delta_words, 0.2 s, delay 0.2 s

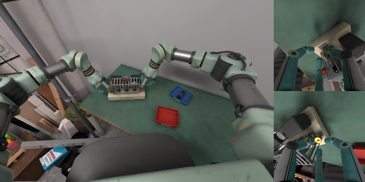R 50 501 481, -29 96 -1, 53 15 -84, 33, tips 0 -24 147, 21 12 146, -21 12 146. L -200 520 452, 35 94 2, 3 -3 100, 32, tips 0 24 147, 21 -12 146, -21 -12 146. Base. Head -6 50. Camera 608, 0 77 64, 100 0 0

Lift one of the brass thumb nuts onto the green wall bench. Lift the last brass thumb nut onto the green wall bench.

R right 1 down 1 away 2 tipaway 0 open 1t500500500i500500500m500500500 L right 9 up 14 away 13 tipaway 6 cw 18 tipleft 3 open 1t500500500i500500500m500500500 B500500500
